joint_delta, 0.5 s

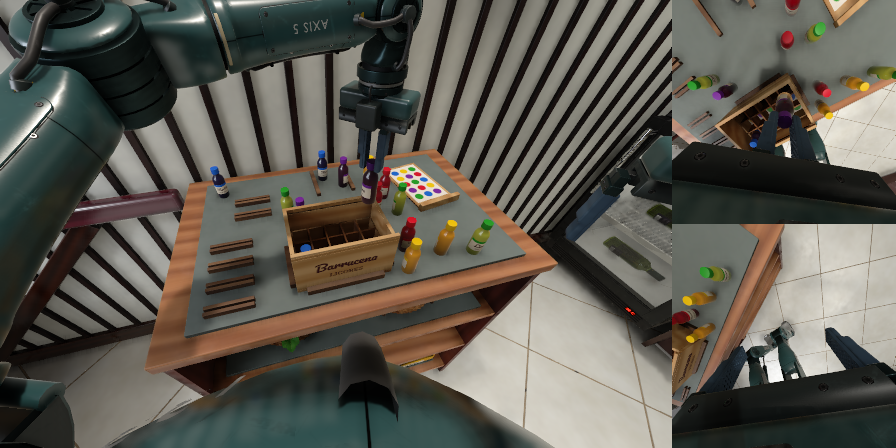R joints 135 77 -113 122 -71 103 -110, 335 -336 231, 0 0 -100, -43 -90 0, 110. L joints 108 3 -96 64 -72 93 -145, 512 -22 224, 0 0 -100, -42 -91 0, 18. Torso joints 386. Base. Head 5 45. Camera 110 7 467, 70 6 -71, 9 -100 0

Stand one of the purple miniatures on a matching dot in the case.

L450511475541466446526482 B500500500 E499500
